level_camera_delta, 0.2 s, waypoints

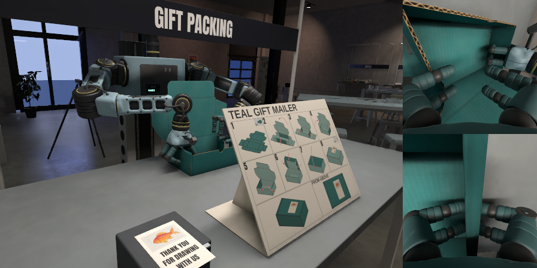R -71 340 820, -5 100 -4, -80 -7 -60, 4, tips 19 -11 106, 19 9 104, -19 8 105, -19 -11 105. L 75 266 926, -58 71 -39, -55 -70 -46, 39, tips 19 27 112, 19 -27 112, -19 -27 112, -19 27 111. Base. Camera 349, 1 26 97, 100 -3 0

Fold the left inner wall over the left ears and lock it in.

R502505501500499500496t500501498i500497497m500494494r500509493 L500502500500500501501t500499500i500494501m500494501r500500500 B500500500
